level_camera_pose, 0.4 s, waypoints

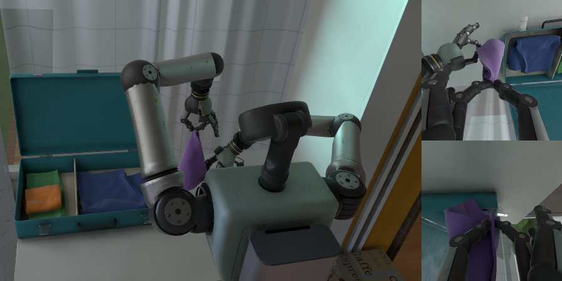R 124 1115 1282, -60 77 -21, 34 0 -94, 0, tips 0 -9 146, 23 81 144, 0 7 147, -23 77 145. L 60 904 1291, 0 99 12, -100 0 -7, 0, tips 0 11 143, 23 -77 145, 0 -7 144, -23 -78 145. Base. Camera 1320, 8 59 80, 99 -13 0
R531779570440577479534500406000t500500500i500500500m500500500r500500500 L515726573500599512400500493000t500500500i500500500m500500500r500500500 B500500500

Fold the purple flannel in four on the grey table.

R534778572443580481533501406000t500529482m500459470 L515727574503599511404506474000t500477487m500532478
